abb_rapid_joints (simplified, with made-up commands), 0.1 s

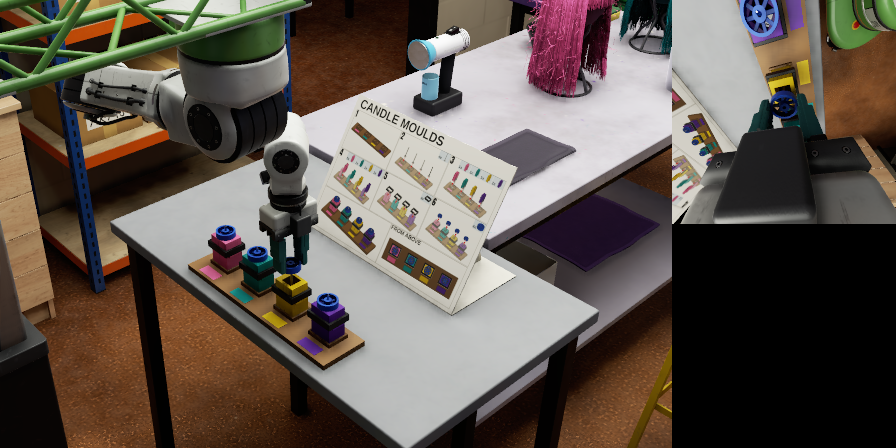R joints -98 81 121 132 -61 -74 52, 526 136 985, 0 0 -100, -100 6 0, 37. Torso joints 593. Base. Camera -326 -933 1944, 56 62 -54, 74 -67 0
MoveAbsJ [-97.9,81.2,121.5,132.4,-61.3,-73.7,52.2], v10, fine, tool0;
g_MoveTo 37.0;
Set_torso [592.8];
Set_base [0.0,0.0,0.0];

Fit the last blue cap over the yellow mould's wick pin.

MoveAbsJ [-97.9,80.6,122.1,131.8,-60.5,-73.4,52.3], v40, fine, tool0;
g_MoveTo 0.0;
